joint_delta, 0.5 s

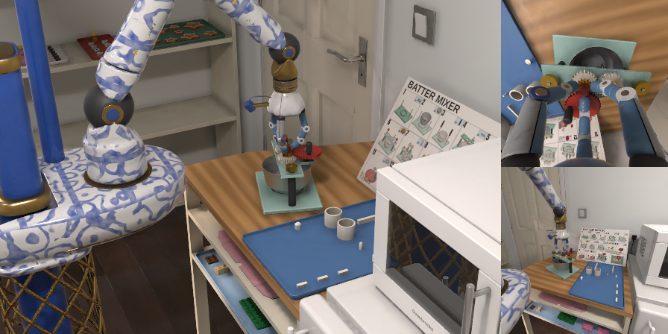R joints 6 25 -1 112 1 42 -53, 481 -47 952, 1 1 -100, 70 72 1, 22, tips 0 -19 147, 16 10 147, -16 9 147. Torso joints 564. Base. Camera -266 -1564 1753, 35 82 -45, 91 -41 -4

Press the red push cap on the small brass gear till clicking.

R501501500501500497499489t500505500i495497500m505497500 B500500500
